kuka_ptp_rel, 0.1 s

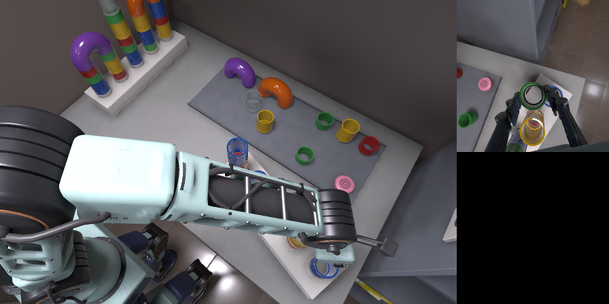R joints 28 24 -22 104 9 35 4, 407 -420 184, 18 -29 -94, -85 -53 0, 53. Torso joints 390. Base. Camera 223 -290 827, 32 29 -90, 60 -80 -5

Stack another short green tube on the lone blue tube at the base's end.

PTP_REL {A1 0.01, A2 -0.07, A3 -0.01, A4 0.08, A5 -0.01, A6 -0.02, A7 -0.03}
GRIP(47.1)
